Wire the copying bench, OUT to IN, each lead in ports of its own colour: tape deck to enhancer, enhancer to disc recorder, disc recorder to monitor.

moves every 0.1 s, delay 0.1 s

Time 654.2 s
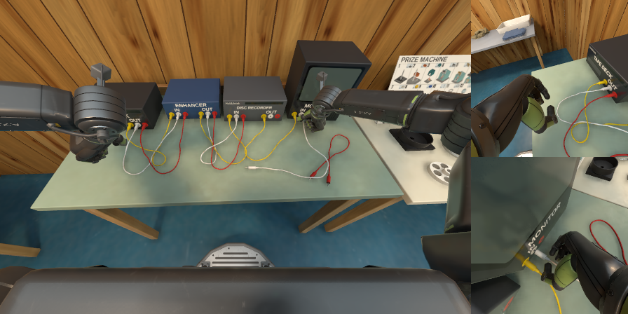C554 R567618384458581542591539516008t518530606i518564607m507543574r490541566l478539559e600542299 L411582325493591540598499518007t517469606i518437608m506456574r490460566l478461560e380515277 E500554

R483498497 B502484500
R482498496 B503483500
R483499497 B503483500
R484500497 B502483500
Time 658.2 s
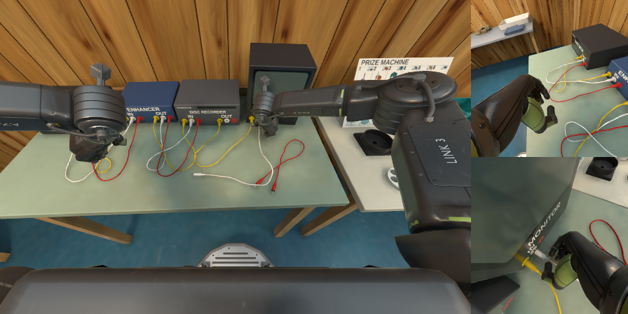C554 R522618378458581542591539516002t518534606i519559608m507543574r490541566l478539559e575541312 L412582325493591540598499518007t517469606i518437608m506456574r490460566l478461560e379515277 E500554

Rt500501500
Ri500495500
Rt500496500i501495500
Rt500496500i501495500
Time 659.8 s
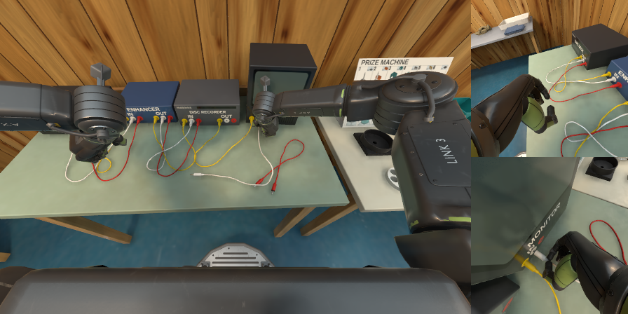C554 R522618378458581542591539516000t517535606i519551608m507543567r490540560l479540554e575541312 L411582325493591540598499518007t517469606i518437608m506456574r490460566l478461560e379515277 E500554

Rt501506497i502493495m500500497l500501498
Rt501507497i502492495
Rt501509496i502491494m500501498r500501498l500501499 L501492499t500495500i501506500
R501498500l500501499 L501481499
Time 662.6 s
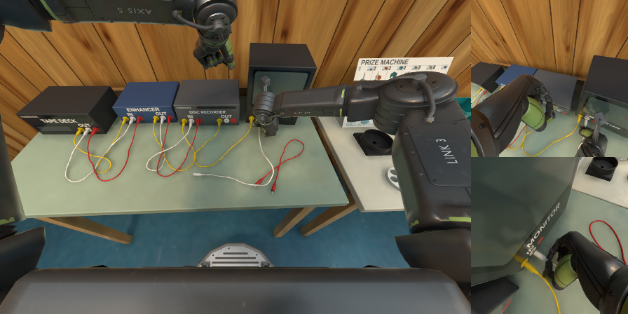C554 R522618378458581542591539516000t518536606i520551609m507545563r490542556l478542551e574541312 L496551373538588528560500420000t517461606i520449608m507456568r490459561l479459555e427505305 E500554

L542499526501517498500
L543499527501517498500
L539502528502516498500
L533507531502514499500
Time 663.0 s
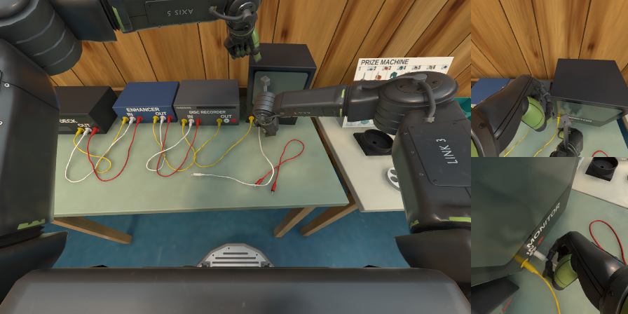C554 R522618378458581542591539516000t518536606i520551609m507545563r490542556l478542551e574541312 L516551385546587517537499407000t517461606i520449608m507456568r490459561l479459555e441513310 E500554

L522512530501509499500e533531510
L510515524501504499500e524530508
L500515516e512525506
L497514506e503518505
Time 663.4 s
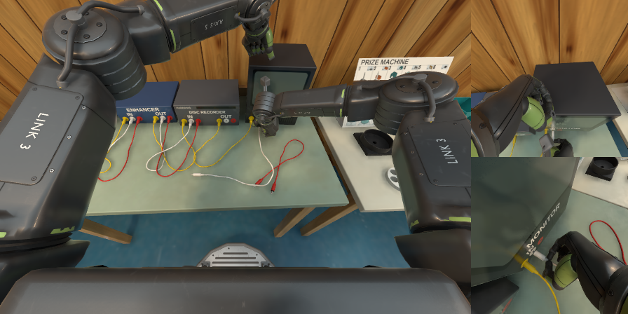C554 R522618378458581542591539516000t518536606i520551609m507545563r490542556l478542551e574541311 L525557396548587512525500403000t517461606i520449608m507456568r490459561l479459555e451525314 E500554

L498512500i500501499
L498509499
L499509499i500502498
L500512500t500496499i500504498m500499498r500500498l500500499
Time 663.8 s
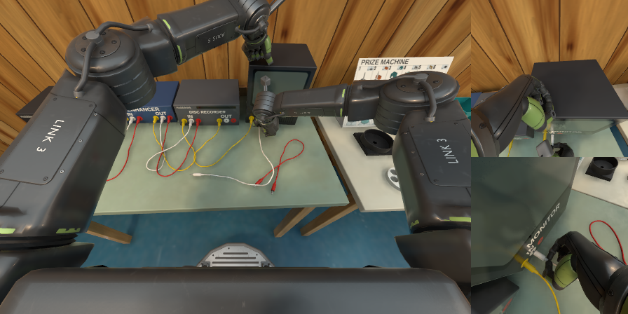C554 R522618378458580542591539516000t518536606i520551609m507545563r490542556l478542551e574541312 L525560397548586513525501403000t518460605i520449607m507456568r490459561l479459555e451528315 E500554

L500513500i500505498m500500497r500499497l500500498
Li501505499m500500497
Lm500500497r500499497l500499498
hold
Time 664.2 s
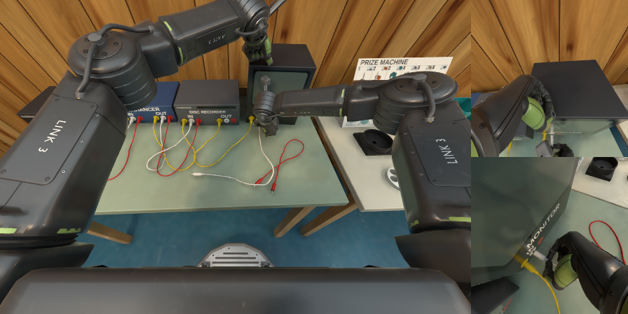C554 R522618379458580542591539516000t518536606i520551609m507545563r490542556l478542551e574541312 L525560398549586514525501403000t518461604i520449606m507456565r490458558l478459553e451528315 E500554

hold
hold
R499499500500502500500 Lt500493498i501506497m500499499
R498499501500504500500 Lt500491497i501508496l500500499
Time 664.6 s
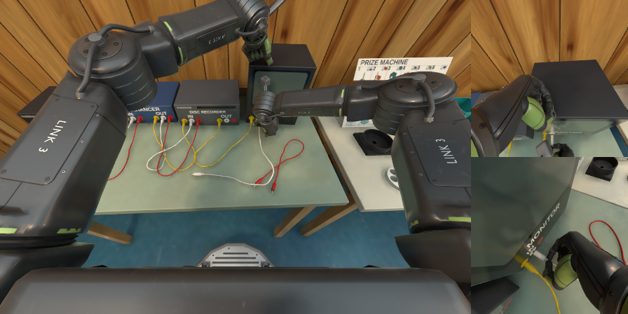C554 R522618379458580542591539515000t518536606i520551609m507545563r490542556l478542551e574542313 L525560398549586514526501403000t519461604i520449606m507456564r490458557l478458552e451528315 E500554

R499499502 Lr500499499
R500499504 L501512500
R500498506 L500513498
R499497508 L499513496
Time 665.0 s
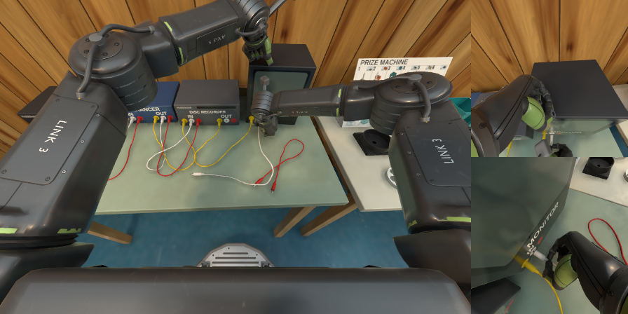C554 R522618379459581543591539512000t518536606i520551609m507545563r490542556l478542551e572542313 L525560398549586514525501403000t518460604i520450606m507455563r490457556l478458551e451528316 E500554

R499497510 L499513493e493509502
R500497510 L499513492e494510503
hold
L499513495
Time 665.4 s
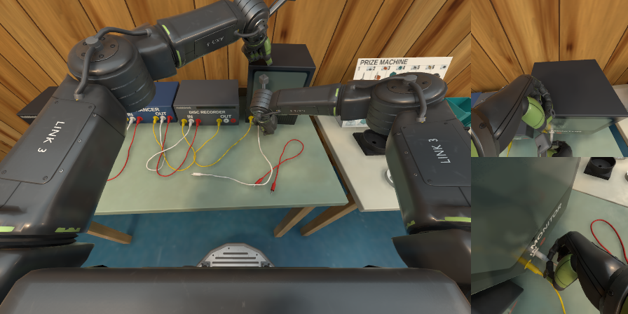C554 R521618381459581543591539512000t516536605i519551609m507545563r490542556l478542551e571542313 L524560397549586515525502403000t518458604i519448606m507455563r490457556l478458551e449529316 E500554

hold
hold
R500499503 L500513500
R500499499 L500513504
R500499498
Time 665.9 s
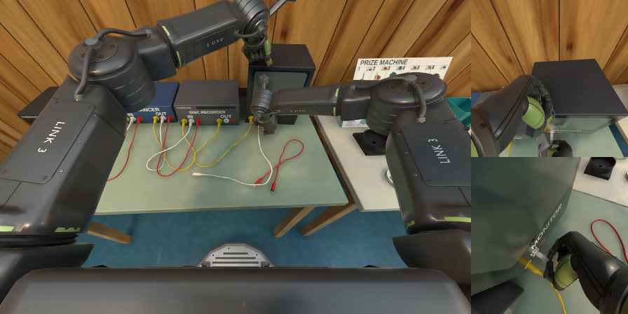C554 R522618381459580543591539513000t517536605i519551609m507545563r490542556l478542551e572542313 L525560397548586514525502403000t518459604i519449606m507455563r490457556l478458551e451530316 E500554

R500500498
L499513502
hold
R500500499
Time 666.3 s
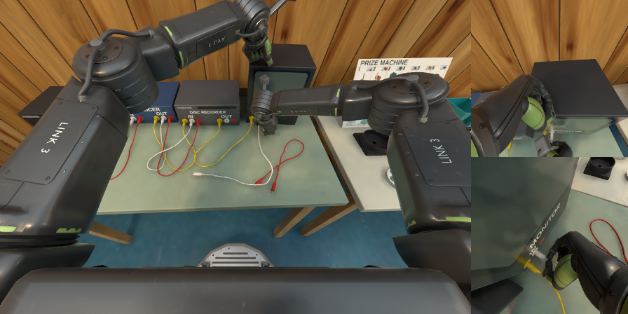C554 R522618380459580543591539513000t518536606i520551609m507545563r490542556l478542551e572542313 L525560397549586514525501403000t518460604i520450606m507455563r490457556l478458551e451530316 E500554

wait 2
Rt500507497i501491493m500500501r500500501 L500503500t501493498i501505497m500500501r500500501l500500501
R500499498t500502498i500499496m499499505r500499502l501498502 L501494499t500499500i500498499m500499503r500501502l501500503
R501496497t499497500i498508498m499498510r500499505l500499504 L501485499t500506502i499490501m500503507r500501505l501502506
R501491495500500500500t499495501i497511499m499500508r500498508l500498505 L499478496t500509503i498488501m500503508r500502505l501502507
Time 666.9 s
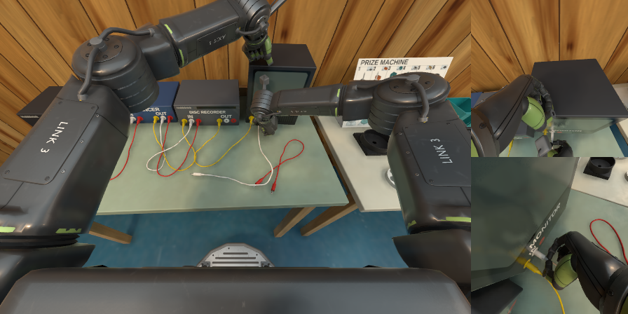C554 R521618379459581543591540512000t518536605i520553608m506544566r490542557l478540552e573541312 L525559397548587513525500403000t518460604i519448607m507455565r490457557l478459552e452528314 E500554

R499483494500499500500t499494501i498511500r500499507 L488483489500496500500m500501508
R496477493500498499500t500497501i499505501m500500502l500500502 L477490483500492500500t500505501r500500502l501501503
R490477487500493498500m500500502r500500502l501500502 L466494477500488500500i500499500m500500502r500500502l500500502
R484481480500488496500 L458494472499486501500m499500501
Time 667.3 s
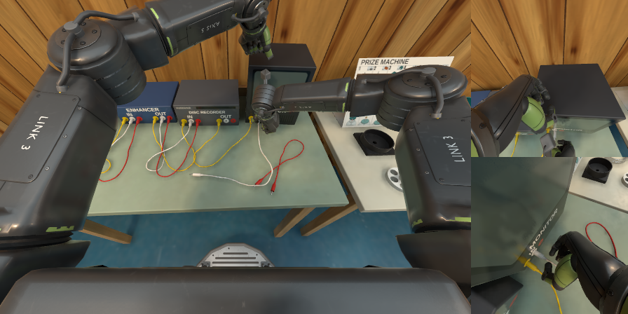C554 R520610377459581542591539515007t517531606i518563608m506544573r490540565l478539557e574536311 L518553392547587517534500406007t518468607i518437608m507457573r490459562l479461559e440522314 E500554

R482488475501485495500m500500501l501500502 L455494470499485501500r500500502
R480495473501484495500 L455494469499484501500r500500502
R480498473501484495500 L456495469499484502500
R480498473501484495500l500500501 L456495469498484502500r500501501
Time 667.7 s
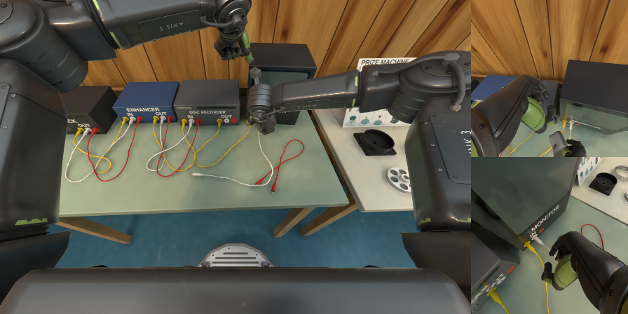C554 R512607366456584533588532536007t518531606i518563608m506544574r490540566l479539559e575532310 L499551380541587527555500416007t518469607i518437608m506457574r490459565l478461560e424516310 E500554

R480498473501484496500 L456495469498484501500r500501501
R479498472502483496500 L456495469498484501500
R479498472502483496500 L456498469498483502500
R480498472502484496500e490492501 L456502470499483502500
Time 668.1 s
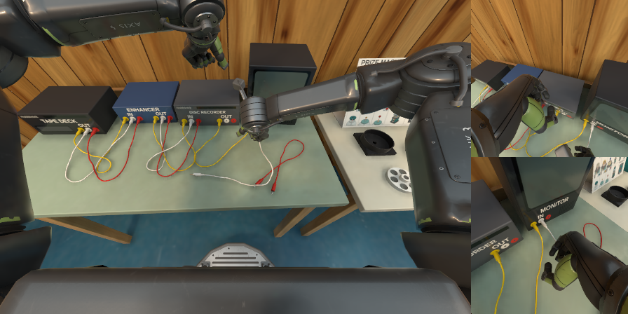C554 R503606354455586523578525558007t518531606i518563608m506544574r490540566l478539559e572530311 L479550367532588535574500432007t518469607i518437608m506457574r490460566l478461560e411512303 E500554

R480498473502484496500 L457508470498483501500
R480498473503484496500 L458512470498483501500
R481497473503484496500 L459516471498483501500e479498485
R482497475503485496500 L460520472498484501500e482489480
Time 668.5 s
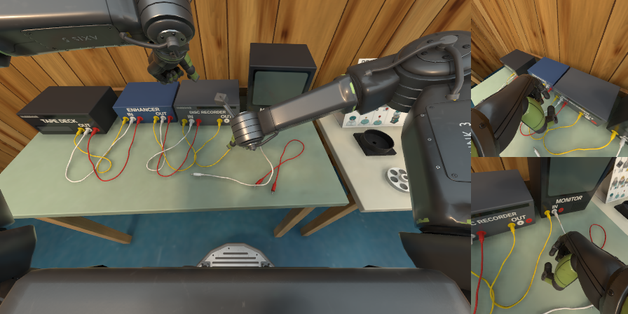C554 R494606342456588515562518576007t518531606i518563608m506544574r490540566l478539559e567527311 L460554355521589541588500453007t518469607i518437608m506457574r490460566l478461560e400512297 E500554

R485498480503488498500 L461521472498484501500e484489480
R490499485502491499500 L462522472498483501500e486491482
R496499492 L462523473498483501500e485499485
R499499497 L462523474498484501500e481508487
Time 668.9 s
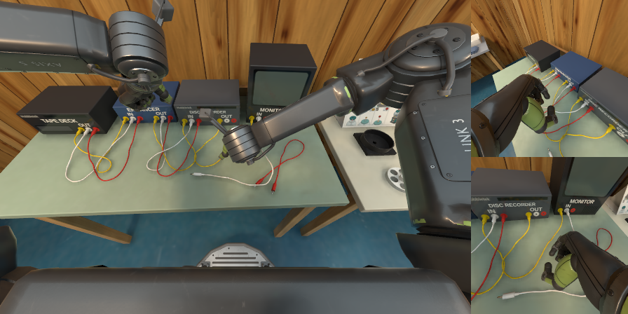C554 R489605334457589511549513586007t518531606i518563608m506544574r490540566l478539559e564526312 L442564343510590543597500477007t518469607i518437608m506457574r490460566l478461560e392509289 E500554

L462523473498484501500e479513488
L462522473499484500500e479515486
L463522474499484500500
L465521475498485500500
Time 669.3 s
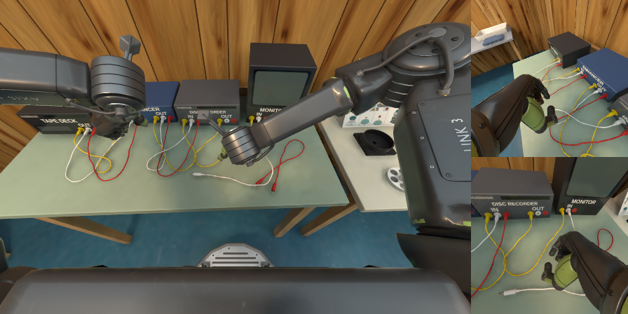C554 R488605334457589511549513586007t518531606i518563608m506544574r490540566l478539559e564526312 L424575332500591542600499501007t518469607i518437608m506457574r490460566l478461560e382515282 E500554

L473517479498488501500
L481511484499491501500
L490505492
L498501497500498500500
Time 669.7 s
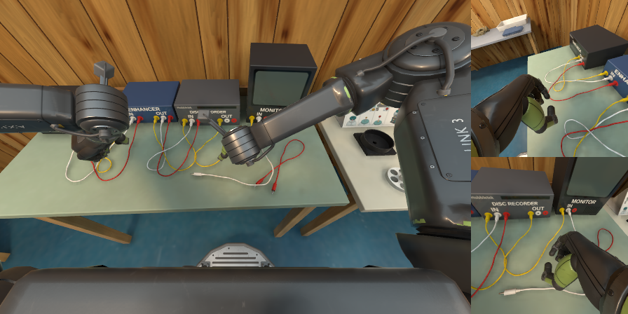C554 R488605334457589511549513586007t518531606i518563608m506544574r490540566l478539559e564526312 L412582324493591540598500518007t518469607i518437608m506457574r490460566l478461560e377521278 E500554

hold
hold
hold
hold
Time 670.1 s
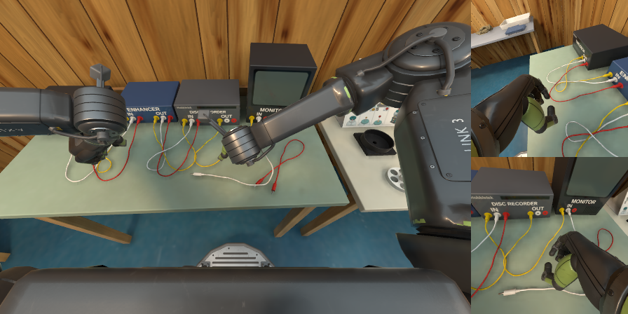C554 R488605334457589511550513586007t518531606i518563608m506544574r490540566l478539559e564526312 L412582324493591540598500518007t518469607i518437608m506457574r490460566l478461560e377521278 E500554

hold
hold
L502498499
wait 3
B504500500
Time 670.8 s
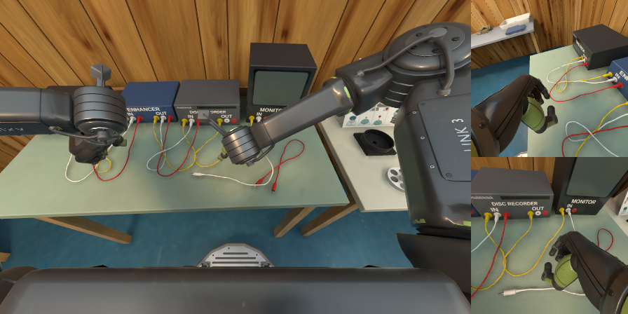C554 R488605334457589511549513586007t518531606i518563608m506544574r490540566l478539559e564526312 L412582324493591540598500518007t518469607i518437608m506457574r490460566l478461560e377521278 E500554

B512500500
B520499500
B520499500
B511500500
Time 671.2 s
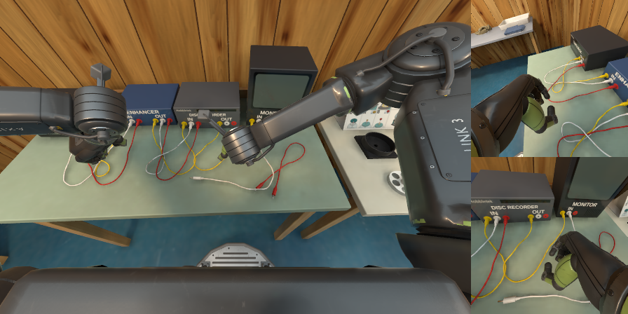C554 R488605334457589511550513586007t518531606i518563608m506544574r490540566l478539559e564526312 L412582324493591540598500518007t518469607i518437608m506457574r490460566l478461560e377521278 E500554

hold
hold
hold
hold
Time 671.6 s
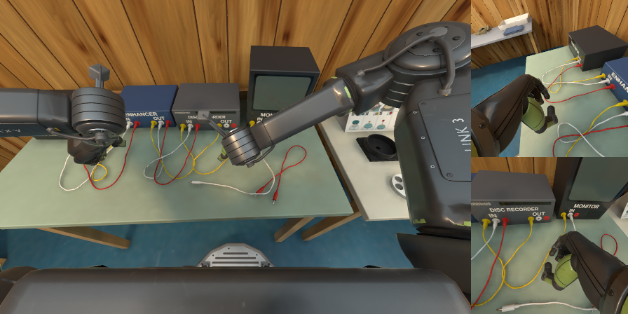C554 R488604334457589511549513586007t518531606i518563608m506544574r490540566l478539559e564525313 L412581324493591541598500518007t518469607i518437608m506457574r490460566l478461560e377521278 E500554

hold
hold
hold
hold
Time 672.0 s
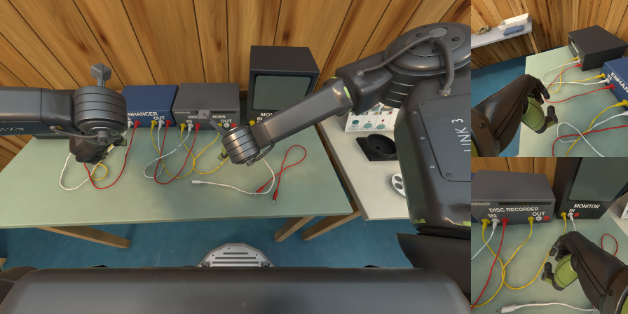C554 R488605334457589511550514586007t518531606i518563608m506544574r490540566l478539559e564526312 L412582324493591540598500518007t518469607i518437608m506457574r490460566l478461560e377521278 E500554

hold
R496500493501496499500
R492501487502492499500
R487501481503489498500
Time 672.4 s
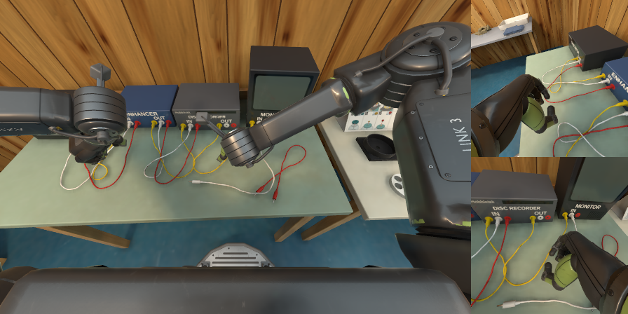C554 R486605331457590510544512589007t518531606i518563608m506544574r490540566l478539559e563526312 L412582324493591540598500518007t518469607i518437608m506457574r490460566l478461560e377521278 E500554

R483501476504486498500
R481501473504484498500
R481503473504484498500
R481504474504485498500
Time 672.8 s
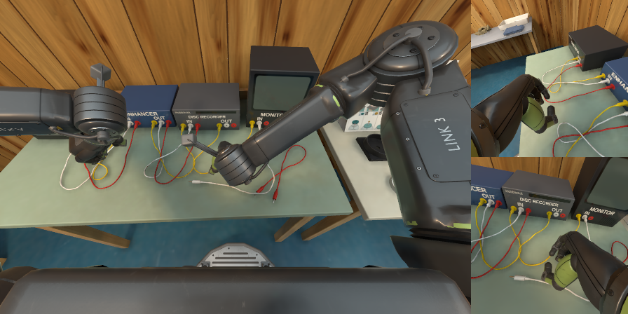C554 R478607321458591505523505597007t518531606i518563608m506544574r490540566l478539559e555526313 L412582324493591540598500518007t518469607i518437608m506457574r490460566l478461560e377521278 E500554

R483506475504485498500
R488512482503489499500
R494516490502495500500e491518504
R498511496501498501500e497515503
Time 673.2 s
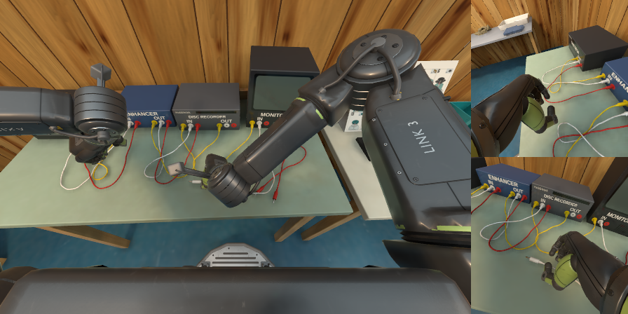C554 R472612313460591503507500600007t518531606i518563608m506544574r490540566l478539559e549530315 L412582324493591540598500518007t518469607i518437608m506457574r490460566l478461560e377521278 E500554

Re500506501
hold
hold
hold
R497507502
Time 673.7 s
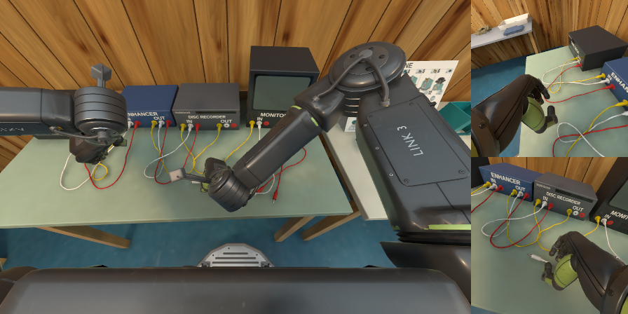C554 R472613313459591503507500600007t518531606i518563608m506544574r490540566l478539559e549532315 L412582324493591540598500518007t518469607i518437608m506457574r490460566l478461560e377521278 E500554

R494515504
R493519503e493523502
R494519502e497529502
R497515501e501522502
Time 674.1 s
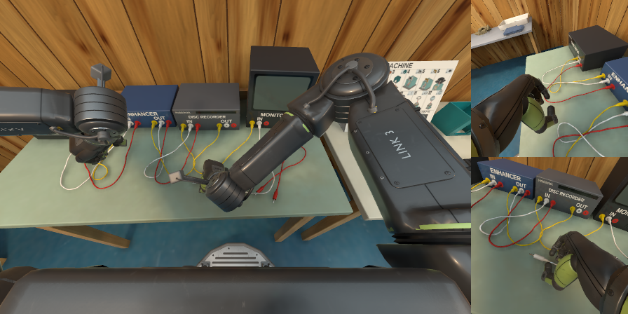C554 R469620314459591503507500600007t518531606i518563608m506544574r490540566l478539559e547541316 L412582324493591540598500518007t518469607i518437608m506457574r490460566l478461560e377521278 E500554

R500510500500500500500e498513500
R501505499e499507500
Re499501500
R501501499
